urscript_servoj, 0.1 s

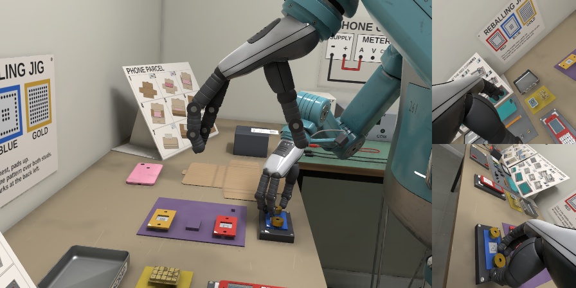R joints 25 23 -45 125 25 -81 11, 382 -41 38, 0 0 -100, 69 72 0, 32, tips 14 23 124, 24 70 125, 6 70 125. L joints 62 51 -29 121 58 -107 44, 476 282 260, -8 0 -100, -100 0 8, 96, tips 15 12 123, 21 -106 124, 4 -106 125. Torso joints 310. Base. Camera 511 730 374, 1 -96 -26, -100 -3 7
servoj([0.4420, 0.3993, -0.7832, 2.1773, 0.4440, -1.4215, 0.1977]) # right
rq_move(169) # right
set_thumb([0.014, 0.023, 0.124]) # right
set_index([0.024, 0.070, 0.125]) # right
set_middle([0.006, 0.070, 0.125]) # right
servoj([1.0802, 0.8888, -0.5061, 2.1123, 1.0115, -1.8650, 0.7619]) # left
rq_move(0) # left
set_thumb([0.015, 0.012, 0.123]) # left
set_index([0.021, -0.106, 0.124]) # left
set_middle([0.004, -0.106, 0.125]) # left
set_torso([0.310])
set_base([0.000, 0.000, 0.0000])

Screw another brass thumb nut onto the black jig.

rq_move(193) # right
set_thumb([0.015, 0.028, 0.124]) # right
set_index([0.024, 0.066, 0.125]) # right
set_middle([0.006, 0.065, 0.125]) # right
